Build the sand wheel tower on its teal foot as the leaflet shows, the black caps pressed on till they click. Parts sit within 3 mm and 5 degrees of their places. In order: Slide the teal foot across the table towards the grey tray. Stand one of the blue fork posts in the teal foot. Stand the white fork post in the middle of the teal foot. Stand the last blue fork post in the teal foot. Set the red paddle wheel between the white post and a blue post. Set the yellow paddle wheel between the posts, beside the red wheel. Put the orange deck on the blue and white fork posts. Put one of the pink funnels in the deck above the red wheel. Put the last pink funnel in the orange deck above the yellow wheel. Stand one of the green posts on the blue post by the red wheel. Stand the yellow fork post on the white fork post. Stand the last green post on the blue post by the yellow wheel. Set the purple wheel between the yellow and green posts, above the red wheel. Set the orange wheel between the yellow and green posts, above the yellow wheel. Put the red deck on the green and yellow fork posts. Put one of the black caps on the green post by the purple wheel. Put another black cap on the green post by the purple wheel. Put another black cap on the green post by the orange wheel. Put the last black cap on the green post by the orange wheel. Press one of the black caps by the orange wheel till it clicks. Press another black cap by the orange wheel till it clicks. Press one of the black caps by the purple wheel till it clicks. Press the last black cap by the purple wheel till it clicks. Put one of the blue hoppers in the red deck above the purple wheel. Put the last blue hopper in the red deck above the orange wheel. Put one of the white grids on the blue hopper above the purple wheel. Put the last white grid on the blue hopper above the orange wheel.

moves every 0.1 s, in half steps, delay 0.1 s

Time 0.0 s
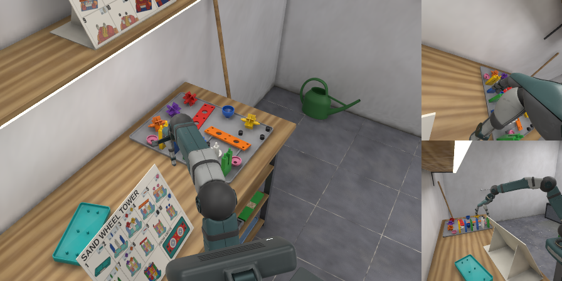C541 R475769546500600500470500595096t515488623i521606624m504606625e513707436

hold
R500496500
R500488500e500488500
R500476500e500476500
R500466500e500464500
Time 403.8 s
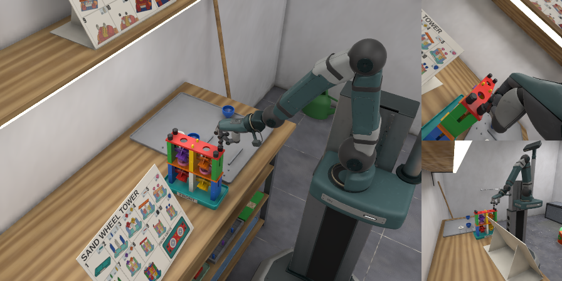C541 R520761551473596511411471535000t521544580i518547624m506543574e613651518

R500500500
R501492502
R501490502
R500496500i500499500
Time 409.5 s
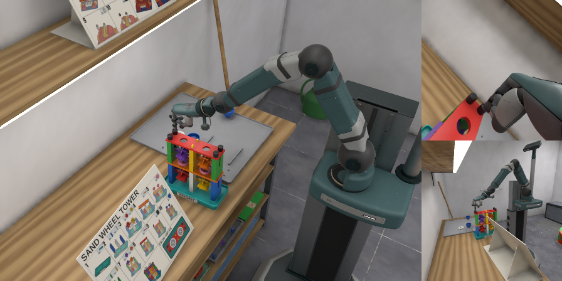C541 R479761571470594512413467538000t521544580i518547624m506543574e583663531

hold
hold
R495488491500498500500i499502501
R490478482500496500500
R482484466502492499500
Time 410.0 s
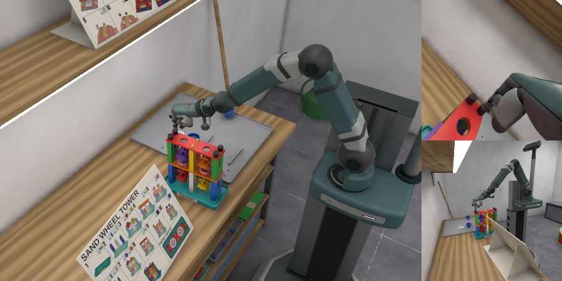C541 R478760570470595512413467537000t521544580i517547624m506543574e583663530

R477500457502490499500
R482514468
R494520485500498500500
hold
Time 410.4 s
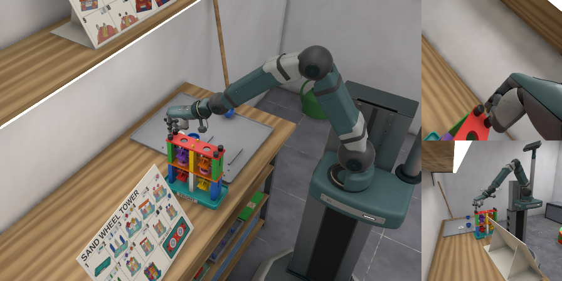C541 R474760564469595511411467532000t521544580i517548625m506543574e582663529

R499504498
hold
Ri500499500
hold
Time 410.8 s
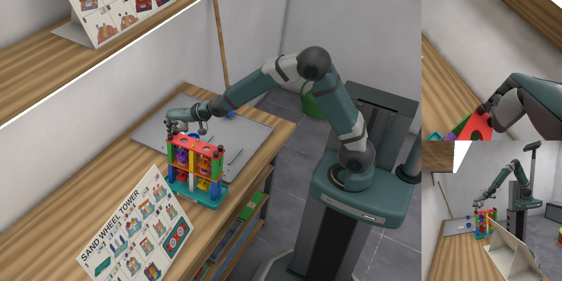C541 R474761564469594511411467532000t521544580i517549625m506543574e581664529

R500512500
R498526501
R500536500499500498500
R502544499
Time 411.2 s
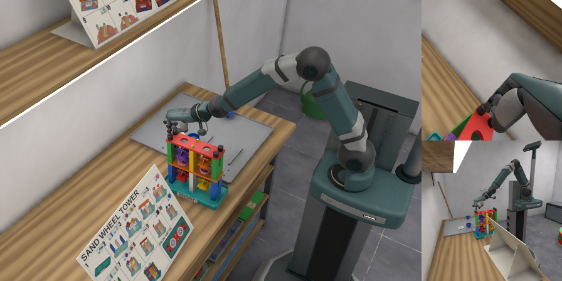C541 R474761564468594512412466532000t521544580i517549625m506543574e580664529

R500548500
hold
R501548502i501496499
Ri501494498
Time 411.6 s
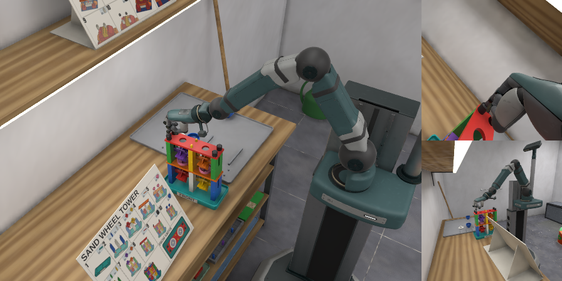C541 R474762563466593512412464532000t521544580i517552626m506543574e579665529

R501538502i501493498
R502522501i501492498
R502506501i501492498
R502492501i502491497
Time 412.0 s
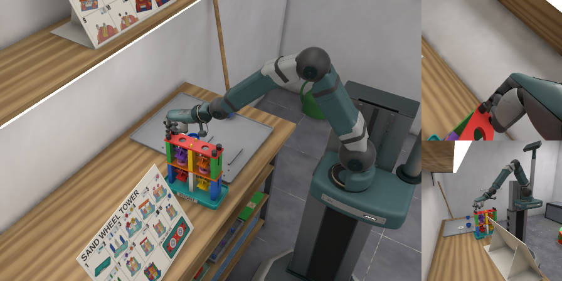C541 R474761563467594512412465532000t521544580i517550625m506543574e581664529

R501488502
Ri501494498
R501500502i499502501
R500510500
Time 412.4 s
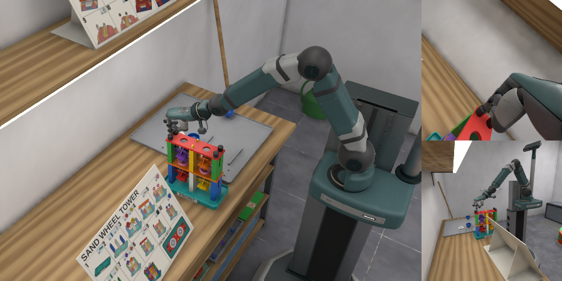C541 R474760563469595511411467532000t521544580i518544623m506543574e582664529

R500512500
Ri500502501
hold
Ri500502501
